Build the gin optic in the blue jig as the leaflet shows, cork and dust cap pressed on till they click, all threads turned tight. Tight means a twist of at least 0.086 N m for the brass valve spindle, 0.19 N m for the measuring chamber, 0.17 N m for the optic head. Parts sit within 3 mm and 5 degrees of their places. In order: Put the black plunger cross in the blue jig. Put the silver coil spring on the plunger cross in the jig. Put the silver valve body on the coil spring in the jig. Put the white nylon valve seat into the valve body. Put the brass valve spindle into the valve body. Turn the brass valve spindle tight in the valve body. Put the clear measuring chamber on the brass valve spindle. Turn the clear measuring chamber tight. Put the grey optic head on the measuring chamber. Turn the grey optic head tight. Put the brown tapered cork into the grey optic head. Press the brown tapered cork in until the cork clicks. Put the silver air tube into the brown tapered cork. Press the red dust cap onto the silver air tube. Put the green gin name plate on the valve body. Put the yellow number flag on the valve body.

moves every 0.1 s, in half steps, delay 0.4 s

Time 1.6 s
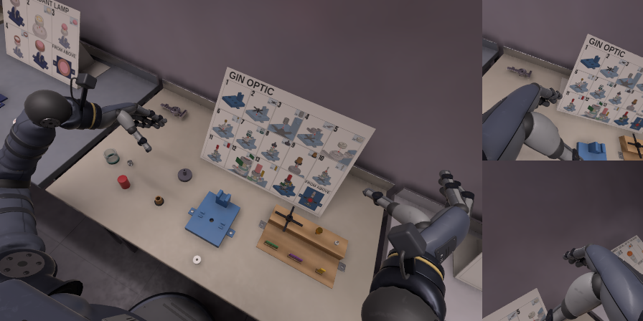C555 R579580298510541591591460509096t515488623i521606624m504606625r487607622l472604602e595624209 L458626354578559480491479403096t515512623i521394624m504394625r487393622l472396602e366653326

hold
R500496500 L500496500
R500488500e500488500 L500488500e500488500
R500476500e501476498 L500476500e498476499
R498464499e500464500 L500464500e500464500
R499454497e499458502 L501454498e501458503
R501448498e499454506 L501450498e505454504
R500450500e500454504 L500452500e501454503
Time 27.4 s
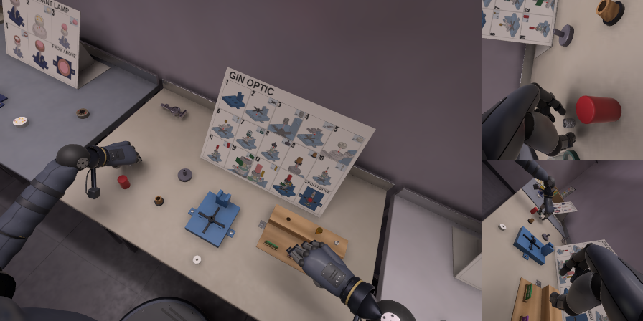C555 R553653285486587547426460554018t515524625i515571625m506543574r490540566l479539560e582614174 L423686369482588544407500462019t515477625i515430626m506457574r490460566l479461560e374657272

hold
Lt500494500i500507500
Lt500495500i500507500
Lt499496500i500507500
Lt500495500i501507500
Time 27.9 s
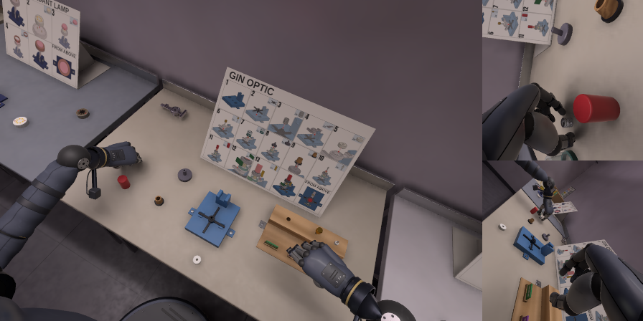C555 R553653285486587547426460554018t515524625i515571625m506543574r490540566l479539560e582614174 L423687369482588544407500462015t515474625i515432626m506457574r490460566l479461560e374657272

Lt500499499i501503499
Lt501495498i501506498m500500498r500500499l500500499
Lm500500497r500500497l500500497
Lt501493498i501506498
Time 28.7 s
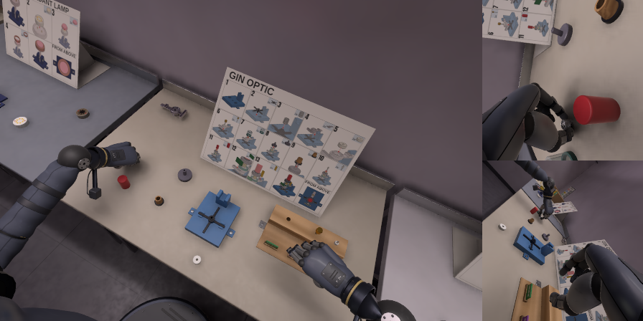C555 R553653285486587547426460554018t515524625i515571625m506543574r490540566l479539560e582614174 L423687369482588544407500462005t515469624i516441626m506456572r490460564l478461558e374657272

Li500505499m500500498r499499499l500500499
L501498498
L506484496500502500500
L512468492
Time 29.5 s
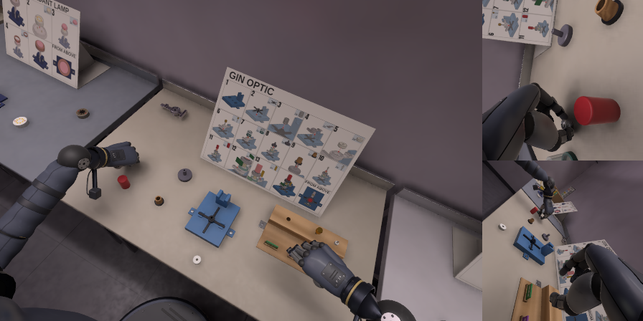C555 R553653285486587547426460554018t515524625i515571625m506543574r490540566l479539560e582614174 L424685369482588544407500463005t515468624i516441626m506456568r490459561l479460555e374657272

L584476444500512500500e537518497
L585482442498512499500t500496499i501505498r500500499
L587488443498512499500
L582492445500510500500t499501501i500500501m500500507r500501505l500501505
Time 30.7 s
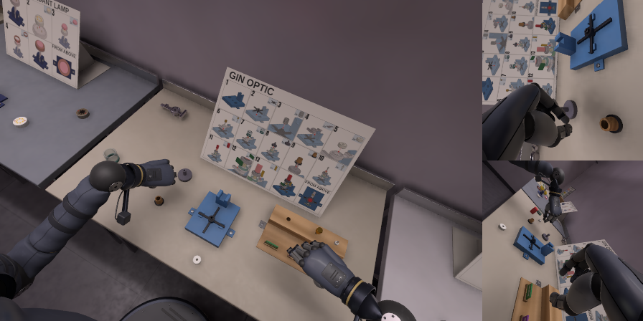C555 R553653285486587547426460554018t515524625i515571625m506543574r490540566l479539560e582614174 L459673346489588546402499478000t515461624i516448626m506456574r490460566l478461560e388663273

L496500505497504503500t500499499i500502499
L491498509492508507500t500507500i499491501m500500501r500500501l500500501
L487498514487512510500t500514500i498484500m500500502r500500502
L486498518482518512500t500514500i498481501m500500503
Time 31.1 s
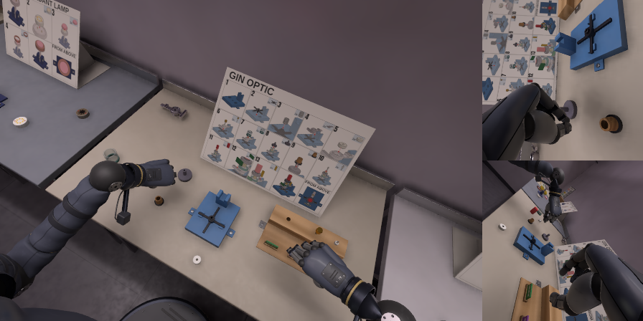C555 R553653285486587547426460554018t515524625i515571625m506543574r490540566l479539560e582614174 L459672345489588546402499479000t515460624i517449626m506456573r490460564l479461558e388663273

L481498522476522514500t500510500i498483500l500500501
L480498524474524515500i500493499
L480498526474524515500
L480498524475524513500
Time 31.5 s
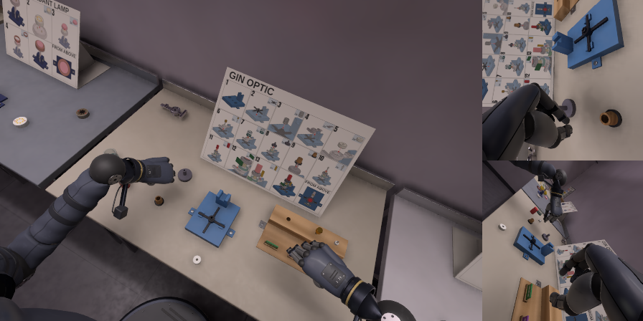C555 R553653285486587547426460554018t515524625i515571625m506543574r490540566l479539560e582614174 L457672347488591540401493486006t515469624i516441627m506456573r490460565l479461559e387660282

L480498524474526510500
L480498524474526510500
L480500524474526510500e507464558
L480502524472526509500e495452561
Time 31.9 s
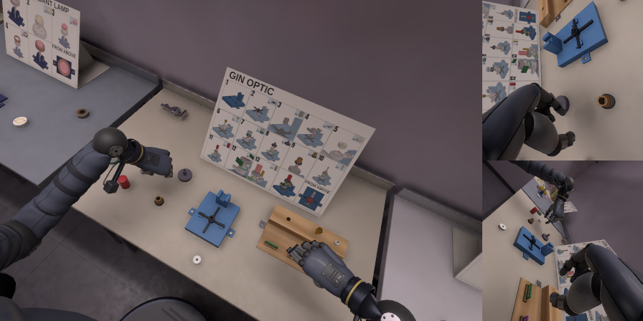C555 R553653285486587547426460554018t515524625i515571625m506543574r490540566l479539560e582614174 L453672352483595525402481506017t515476624i515431625m506456575r490460566l478461560e387654297

L478502525473524507500e490444561
L478502525473524506500e494444558
L480504524472526505500e504446554
L480506524472526503500e514448552
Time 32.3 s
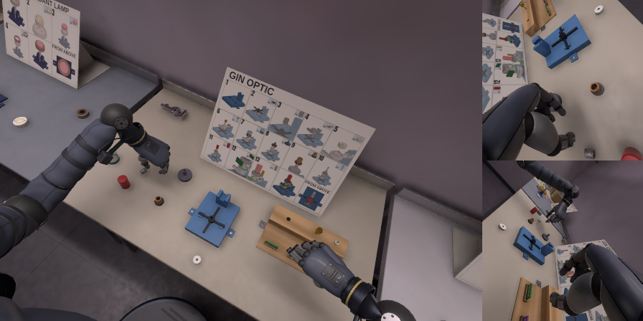C555 R553653285486587547426460554018t515524625i515571625m506543574r490540566l479539560e582614174 L448672356480597510407478529018t515476624i515431625m506456575r490460566l478461560e388646310

L480508524472524503500e523450547
L480510524472524503500e535454544
L481510522473524501500e544460539
L485512519474522499500e552464536
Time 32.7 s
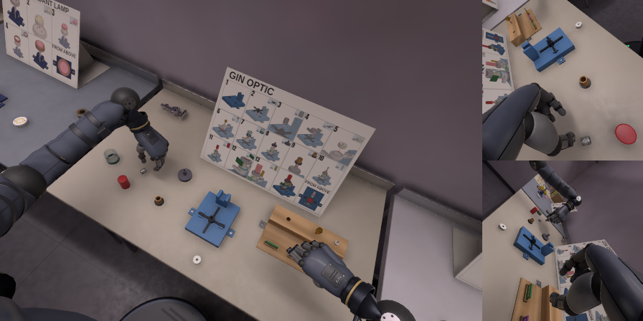C555 R553653285486587547426460554018t515524625i515571625m506543574r490540566l479539560e582614174 L444673361476597494415482550018t515476624i515431625m506456575r490460566l478461560e389634322

L490512513480516500500e547474528
L494510508485512500500e541482516
L497508503e525492509
hold
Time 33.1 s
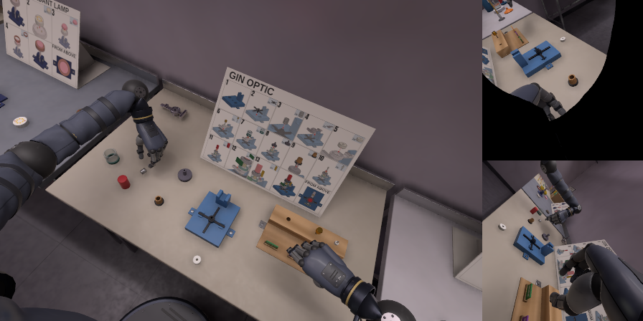C555 R553653285486587547426460554018t515524625i515571625m506543574r490540566l479539560e582614174 L439675365472594479426493567018t515476624i515431625m506456575r490460566l478461560e398625330

L500500500500502500500
hold
L500500500
hold
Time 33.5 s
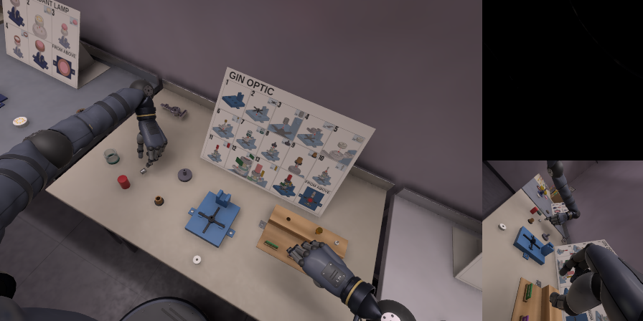C555 R553653285486587547426460554018t515524625i515571625m506543574r490540566l479539560e582614174 L438677367471591472431500573018t515476624i515431625m506456575r490460566l478461560e403623333

L498504499
L497508497
L497510497
L497510497
L497512497e494498499
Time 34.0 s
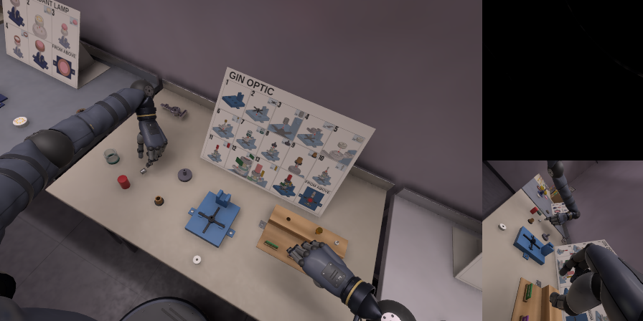C555 R553653285486587547426460554018t515524625i515571625m506543574r490540566l479539560e582614174 L438677367471591472432500573018t515476624i515431625m506456575r490460566l478461560e403623333

L497512497e493496501
L497510497
L497510497
L497510497
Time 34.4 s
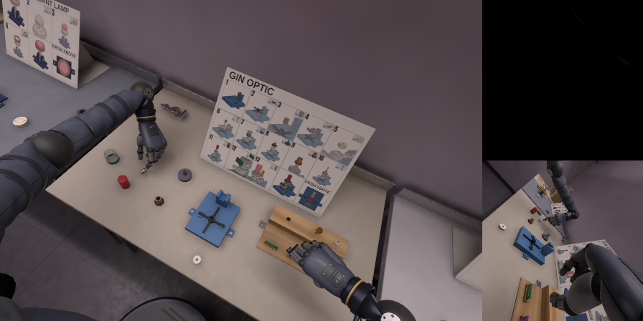C555 R553653285486587547426460554018t515524625i515571625m506543574r490540566l479539560e582614174 L438679366471591472432500573018t515476624i515431625m506456575r490460566l478461560e403623332

L497510497
L497510497
L499510497
L499512497
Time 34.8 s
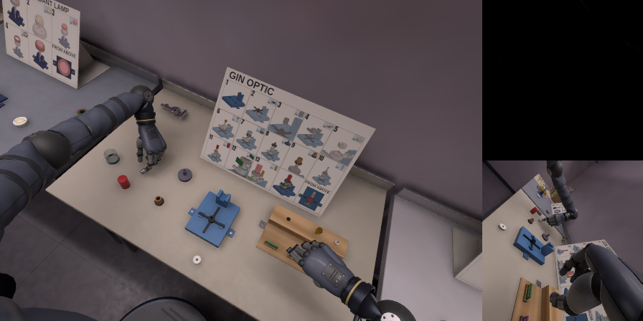C555 R553653285486587547426460554018t515524625i515571625m506543574r490540566l479539560e582614174 L437682366471591472432500573018t515476624i515431625m506456575r490460566l478461560e402624332

L499512497
L496510498
L496510498
L499512497
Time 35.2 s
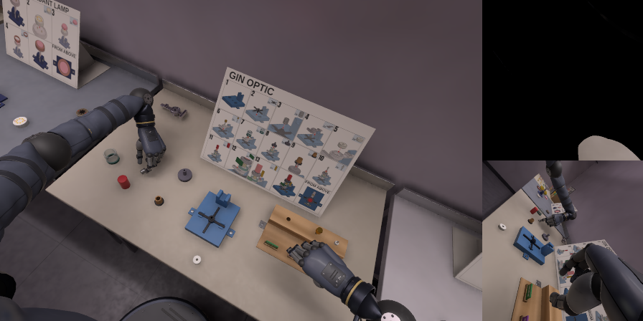C555 R553653285486587547426460554018t515524625i515571625m506543574r490540566l479539560e582614174 L437684365471591472432500573018t515476624i515431625m506456575r490460566l478461560e402625332

L499512497
hold
L498502499
hold
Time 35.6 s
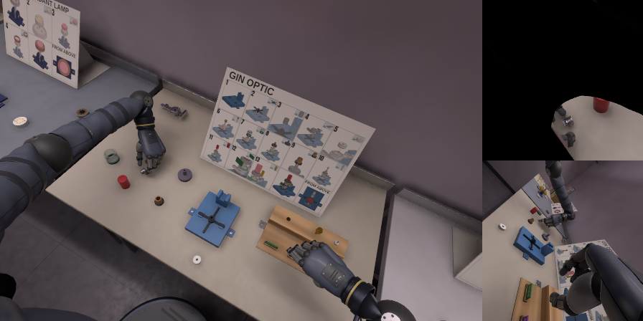C555 R553653285486587547426460554018t515524625i515571625m506543574r490540566l479539560e582614174 L436686365471591472432500573018t515476624i515431625m506456575r490460566l478461560e402625331

hold
Lt500495500i500504500
hold
Lt500495500i500504500
Lt500495500i500504500
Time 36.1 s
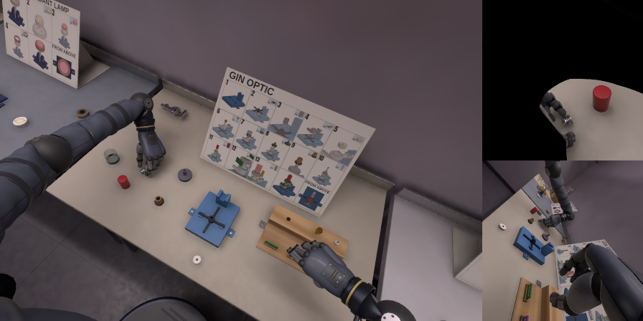C555 R553653285486587547426460554018t515524625i515571625m506543574r490540566l479539560e582614174 L436687364471591472432500573018t515476624i515431625m506456575r490460566l478461560e402626331

Lt500495500i500504500
Lt499495500i500504500
Lt499495500i500505500
Lt499495500i500505500
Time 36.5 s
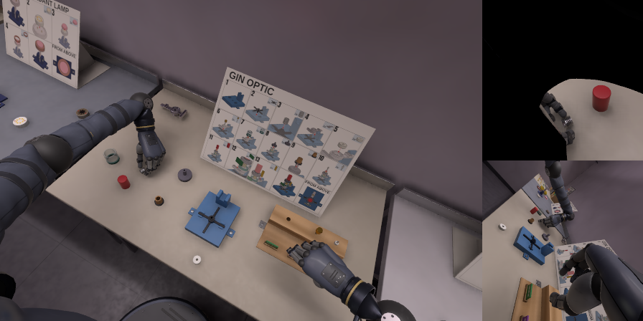C555 R553653285486587547426460554018t515524625i515571625m506543574r490540566l479539560e582614174 L436687364470591472432500573011t516472625i516435625m506456575r490460566l478461560e402626331

Lt499498499i500501499
Lt500494498i501505498m500500498r500500499l501500499
Lt500492497m500500497r500500497l501500497
hold
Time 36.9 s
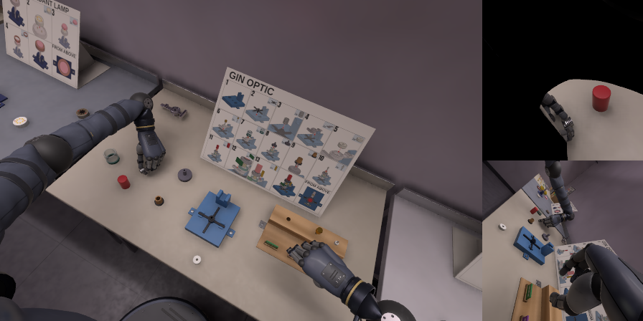C555 R553653285486587547426460554018t515524625i515571625m506543574r490540566l479539560e582614174 L436687364470591472432500573006t516469625i515439626m506456575r490460566l478461560e402626331

Lm500500497r500500497l501500497
Lt499496499i500504499m500500497r500500497
Lm500500497r500499498l500499498
Lm500500497r500499498
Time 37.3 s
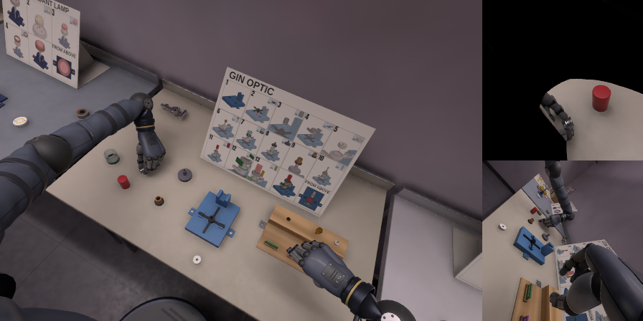C555 R553653285486587547426460554018t515524625i515571625m506543574r490540566l479539560e582614174 L436687364470591472432500573004t516467624i516439625m506456572r490460564l479461557e402626331

hold
hold
hold
hold
hold
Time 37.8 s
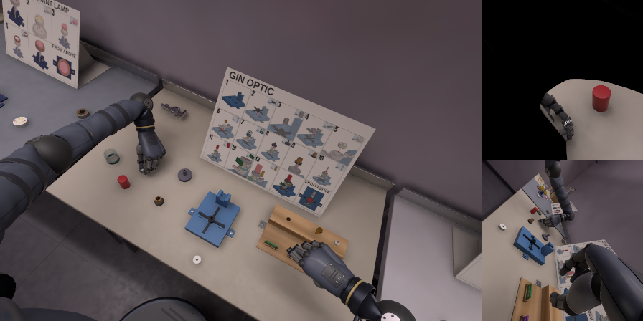C555 R553653285486587547426460554018t515524625i515571625m506543574r490540566l479539560e582614174 L436687364471591472432500573005t516467624i515439625m507456568r490459560l479460555e402626331

hold
L500498500
L500494500
L500480500
L503466499503498499500
L511458490510498493500
L521460479515500485500e439498486
L532468468521500479500e431500478
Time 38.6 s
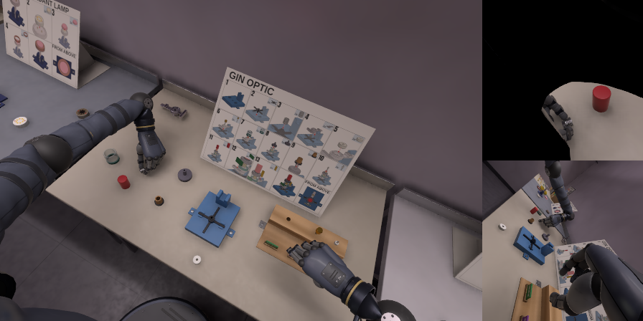C555 R553653285486587547426460554018t515524625i515571625m506543574r490540566l479539560e582614174 L436687364471591472432500573005t515467624i515439625m507456568r490459560l479460555e401625331

L541474463524498476500
L547480460528498473500
L549484459528498473500
L548488456528498473500t502495499i501505499
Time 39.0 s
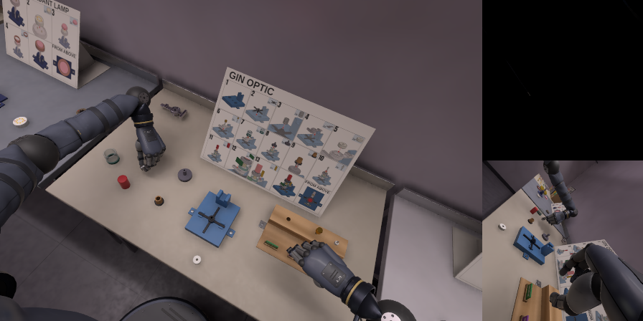C555 R553653285486587547426460554018t515524625i515571625m506543574r490540566l479539560e582614174 L440678362477595480432499573005t515467624i515439625m507456568r490459560l479460555e390625328

L547492458526498472500
L547494458526498472500t502494499i501506499m500500499r500499499l500499499
L549496459528498473500i501506498
L549498459528500473500t500494498
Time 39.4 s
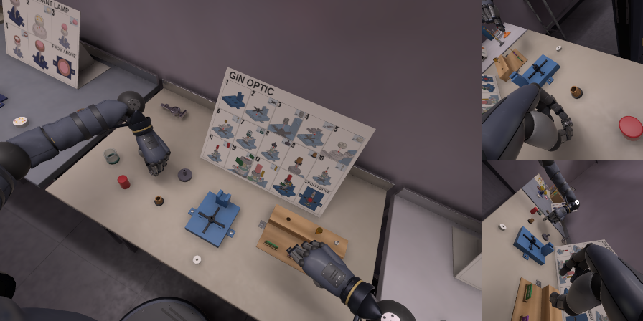C555 R553653285486587547426460554018t515524625i515571625m506543574r490540566l479539560e582614174 L450674354496600500430497572005t515467624i515439625m507456568r490459560l479460555e378626322

L550498457526500472500t500495498i500505498
L547498458526500470500t500494498
L547500458528498471500t500495499
L549502459528498473500t501494499
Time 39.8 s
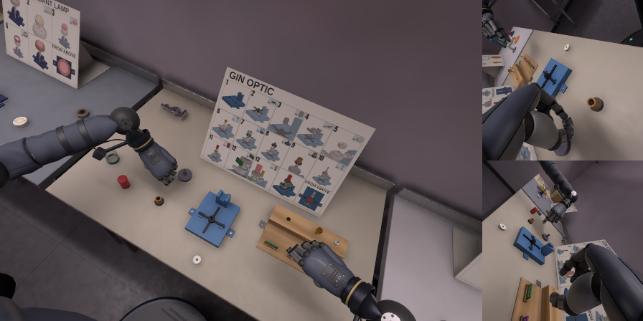C555 R553653285486587547426460554018t515524625i515571625m506543574r490540566l479539560e582614174 L461673345515597520429496570005t516467625i516440625m507456567r490458560l478459554e371628316

L550504457526500472500t501495499
L550506457526500472500i501504499
L550506457528500473500
L549506459528500473500m500500501r500500501l500501501
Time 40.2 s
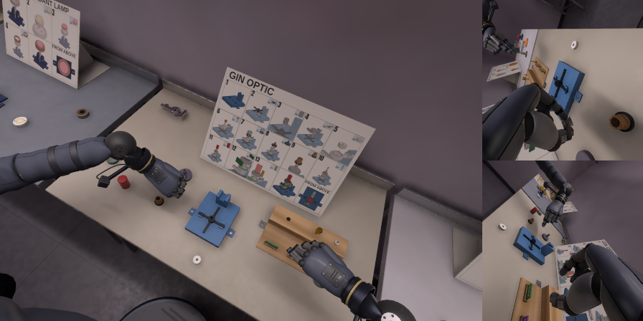C555 R553653285486587547426460554018t515524625i515571625m506543574r490540566l479539560e582614174 L473673337534586539428497569005t516468624i516440625m507456567r490458560l478459554e367633309

L549508459528500473500i500504499
L546510461525500474500
L542512464522500475500
L534512474518498480500
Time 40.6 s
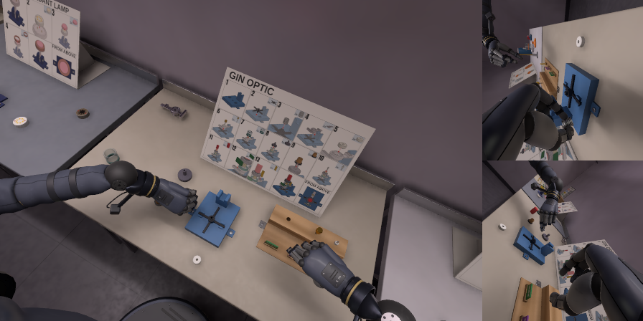C555 R553653285486587547426460554018t515524625i515571625m506543574r490540566l479539560e582614174 L484673329549568554427498569005t516468625i516440625m507456567r490458560l478459554e368641300

L523510482515498487500
L511508490508500493500
hold
hold
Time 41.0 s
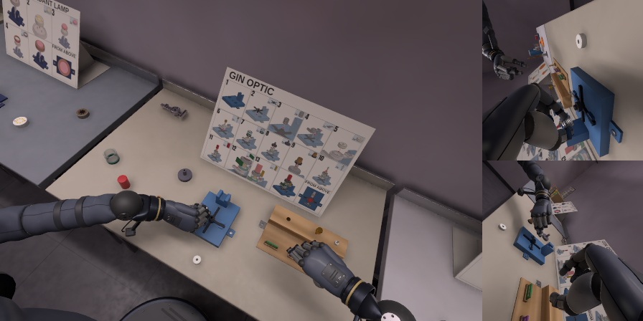C555 R553653285486587547426460554018t515524625i515571625m506543574r490540566l479539560e582614174 L494674321560547565427500568005t516467624i515439625m507456568r490458560l478460555e372650289

hold
hold
hold
L501502498
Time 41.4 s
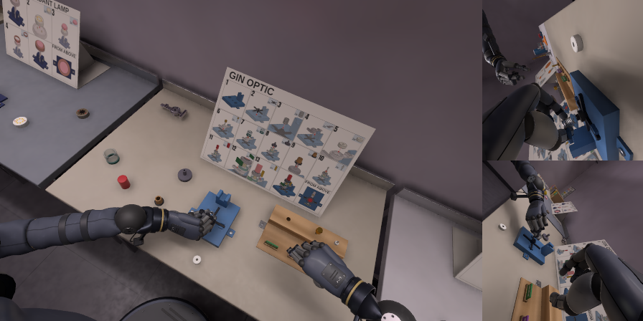C555 R553653285486587547426460554018t515524625i515571625m506543574r490540566l479539560e582614174 L496675319562541567426500568005t516467624i515439625m507456568r490458560l478460555e373651287

L503506497
L503510497
L501510498
L500508500
L500508500
L500508500
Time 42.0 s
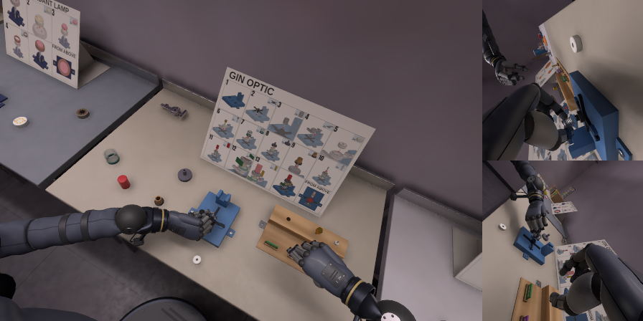C555 R553653285486587547426460554018t515524625i515571625m506543574r490540566l479539560e582614174 L497676319562541567427500568005t516467624i515439625m507456568r490458560l478460555e373652287

L500508500
hold
hold
hold
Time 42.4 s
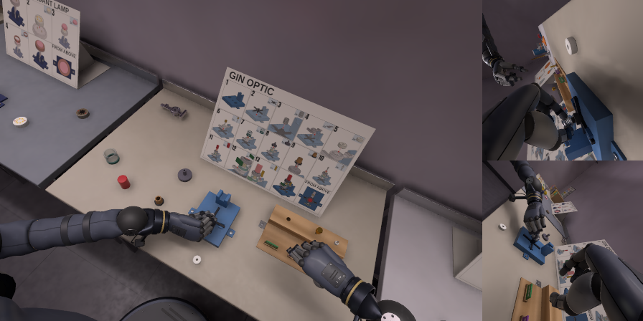C555 R553653285486587547426460554018t515524625i515571625m506543574r490540566l479539560e582614174 L497678319562541567426500568005t516467624i515439625m507456568r490458560l478460555e373652287

Lt500498499i500502499
Lt499500500i500501500
Lt500502500i500499500
Lt500503500i499497500
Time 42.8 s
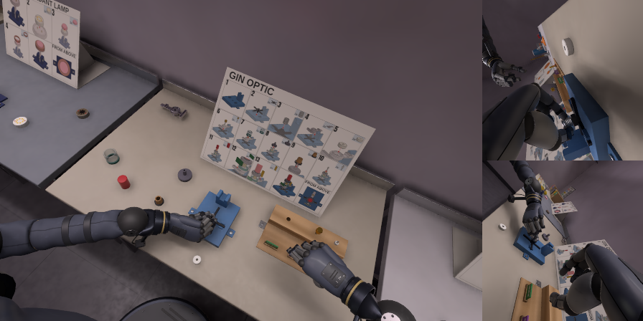C555 R553653285486587547426460554018t515524625i515571625m506543574r490540566l479539560e582614174 L497679319562541567427500568005t516467624i515439625m507456568r490458560l478460555e373652287

Lt501504500i500496500
Lt500505500i500495500m500500502r500501501l500500501
Li500496500r500501503l500500502
Lt499502500m500500502r500502503
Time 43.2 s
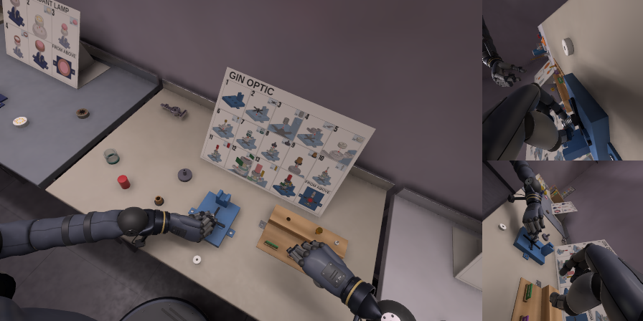C555 R553653285486587547426460554018t515524625i515571625m506543574r490540566l479539560e582614174 L497679319562541567427500568007t516469624i515438625m507456568r490458560l478460555e373652287

Lm500500502r500501503l500500502
Lm500500502
Lm499500502r500500502l501500502
Lm499500502
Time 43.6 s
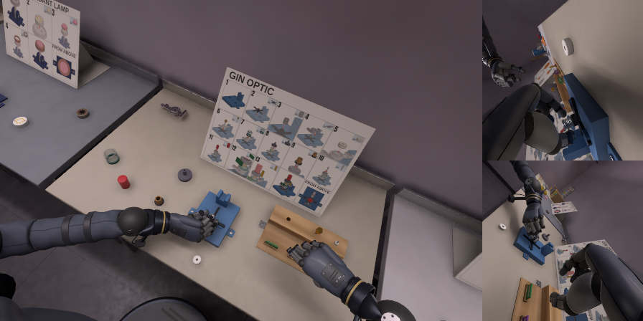C555 R553653285486587547426460554018t515524625i515571625m506543574r490540566l479539560e582614174 L497679319562541567427500568015t516474624i515433625m507456570r490460563l478460557e373652287

hold
Lm500500502l500501501
hold
L493496492t500508500i500492500
L482488481t500514500i500486500m500500501
L472482470t500513500i500487500
L468478464
L468474483496496500500
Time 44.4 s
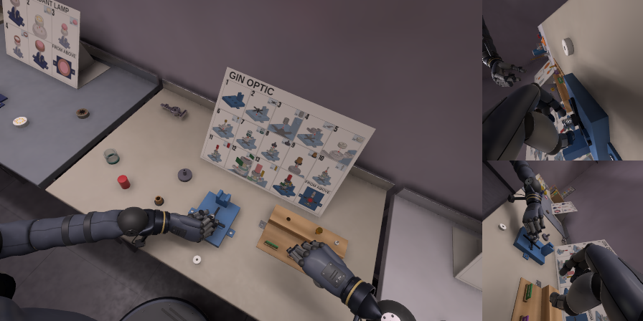C555 R553653285486587547426460554018t515524625i515571625m506543574r490540566l479539560e582614174 L497679319562541567426500568015t515474625i515432625m506456574r490460566l478461559e373652287

L472468523487490501500e483490494
L475468561479484502500e493490516
L475474590474480504500e501488533
L474478602474476504500
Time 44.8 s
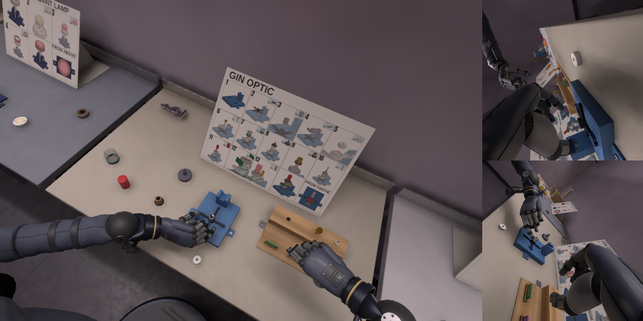C555 R553653285486587547426460554018t515524625i515571625m506543574r490540566l479539560e582614174 L491675313562541567426501568036t515488625i515418625m506456574r490460566l478461559e366649281

L473482604474474504500
L473486604474474504500
L475490605477472503500
L474492607479470504500
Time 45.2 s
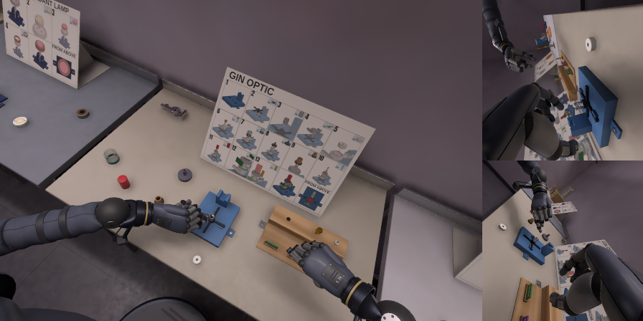C555 R553653285486587547426460554018t515524625i515571625m506543574r490540566l479539560e582614174 L485669327553553567418509557036t515488625i515418625m506456574r490460566l478461559e366647287

L475494605480470504500
L475496605482468505500e539508531
L475496605482468505500e543508530
L475498605484468506500
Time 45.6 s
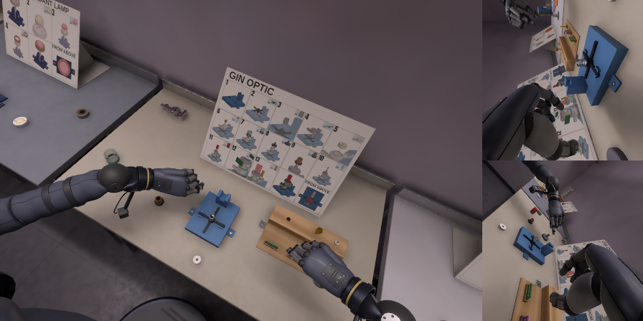C555 R553653285486587547426460554018t515524625i515571625m506543574r490540566l479539560e582614174 L479667349538566565409516537036t515488625i515418625m506456574r490460566l478461559e369645295

L475500605486466507500
L472504606489466506500
L474504607490466507500
L475506605492464507500
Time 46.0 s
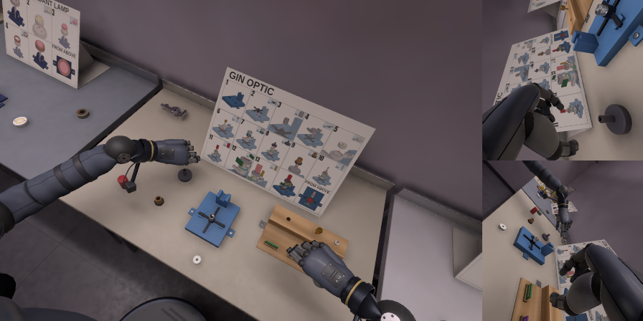C555 R553653285486587547426460554018t515524625i515571625m506543574r490540566l479539560e582614174 L473667372521576561402516513036t515489625i515418625m506456574r490460566l478461559e378646303

L476508603492464507500
L475512605494464508500
L475514605498464510500
L477520599500466511500
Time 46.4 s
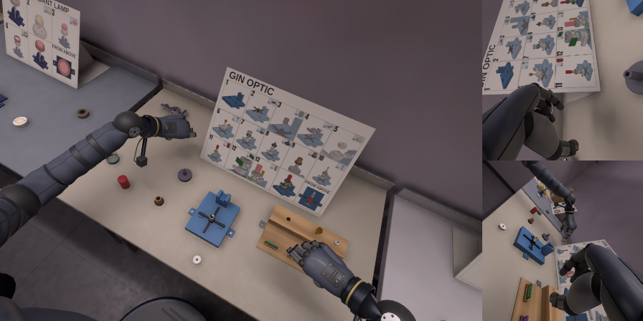C555 R553653285486587547426460554018t515524625i515571625m506543574r490540566l479539560e582614174 L466668395502582557402511487036t515489625i515418625m506456574r490460566l478461559e389644312

L479522591500470509500
L483524578503474508500
L487524558503480508500
L492518533502486505500
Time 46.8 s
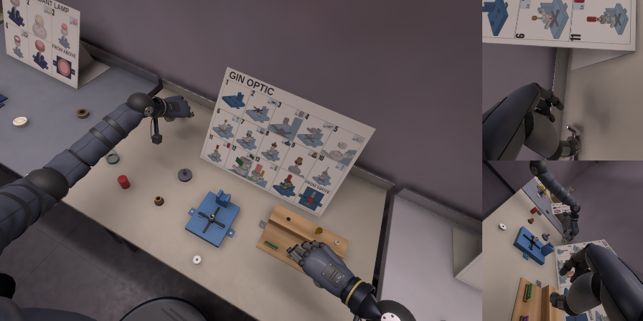C555 R553653285486587547426460554018t515524625i515571625m506543574r490540566l479539560e582614174 L460671417483585550408504461036t515489625i515418625m506456574r490460566l478461559e404639322

L496506514
L498502504
hold
L500500500
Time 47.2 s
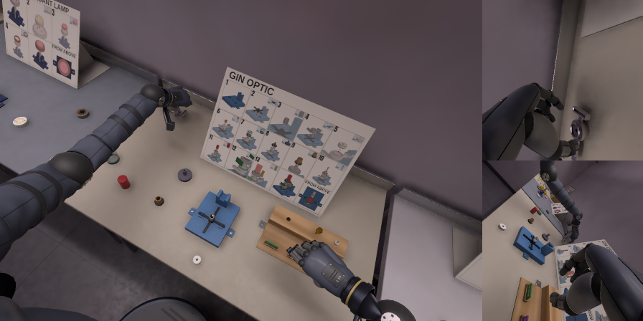C555 R553653285486587547426460554018t515524625i515571625m506543574r490540566l479539560e582614174 L456676432470584546416500445036t515489625i515418625m506456574r490460566l478461559e415632328

L497506501502500501500
L492518503
L488528508500498500500
L486530511
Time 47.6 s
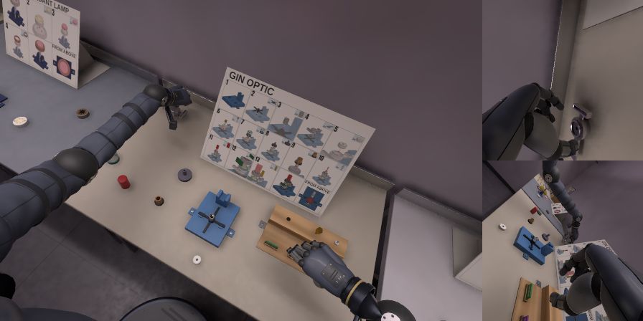C555 R553653285486587547426460554018t515524625i515571625m506543574r490540566l479539560e582614174 L456676433469583546417500444036t515489625i515418625m506456574r490460566l478461559e416632328

L489528515
L492522512
L495514506
hold
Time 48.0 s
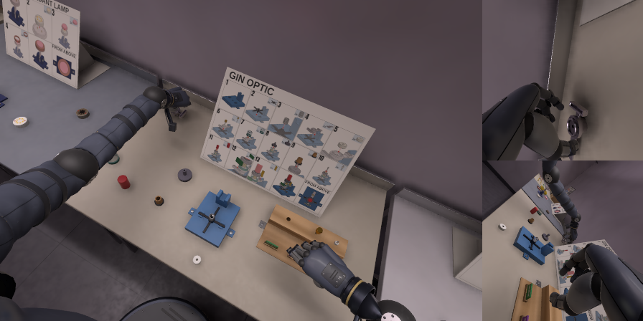C555 R553653285486587547426460554018t515524625i515571625m506543574r490540566l479539560e582614174 L454680434468583546418500443036t515489625i515418625m506456574r490460566l478461559e417632328

hold
hold
hold
L499500502t500494500i500505500
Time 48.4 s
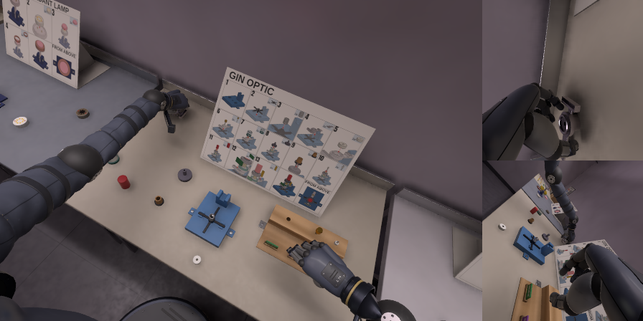C555 R553653285486587547426460554018t515524625i515571625m506543574r490540566l479539560e582614174 L453685436468583546418500443036t515489625i515418625m506456574r490460566l478461559e419630329

hold
Li500505500
L500500500t500496500i500505500
Lt500496500i500505500
Lt500496500i500505500
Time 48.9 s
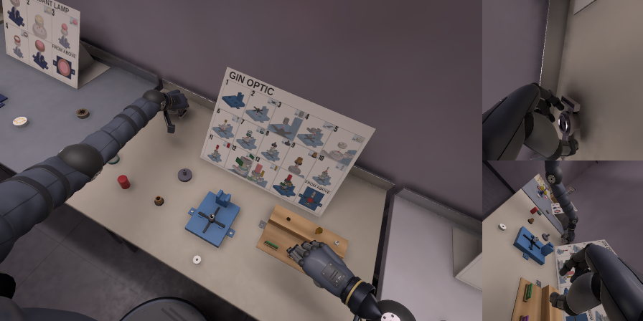C555 R553653285486587547426460554018t515524625i515571625m506543574r490540566l479539560e582614174 L453685436468583546418500443031t515485625i515422625m506456574r490460566l478461559e419629329

Lt500496500i500505500
Lt500494499i500506499m500500499
Lt501487497i501513497m500500497r500500498l501499498
Lt501481495i502519495r500500497
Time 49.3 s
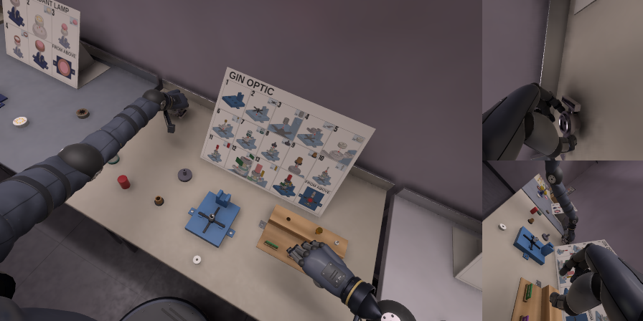C555 R553653285486587547426460554018t515524625i515571625m506543574r490540566l479539560e582614174 L453685436468583546418500443024t515480625i515427626m506456574r490460566l478461559e419629330

L501490498t501482496m500500497l501499497
L503472493498504499500t501486497i502513497m500500497r500500497
L506456481496512500500t500492499i501509499m500500497r500500497l500500498
L511448461492520499500m500500497r500500497l500500498
L520450441490526498500t500491498m500500497r500500497l500500498
L525454426487532499500t501488498i501512497m500500497r500500497l500499498
